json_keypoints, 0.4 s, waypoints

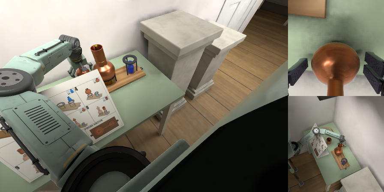R 931 -64 35, 29 3 -96, -11 99 0, 106. Base. Camera 216 -43 588, 48 -35 -81, -58 -81 0
{"arm": {"points": [896.9, -68.1, 149.4, 938.3, -126.8, 34.5, 924.5, -1.6, 34.6]}, "base": [0.0, 0.0, 0.000]}

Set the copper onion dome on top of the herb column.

{"arm": {"points": [896.7, -68.0, 150.5, 936.0, -106.8, 35.6, 926.6, -21.4, 35.7]}, "base": [0.1, -0.1, 0.000]}
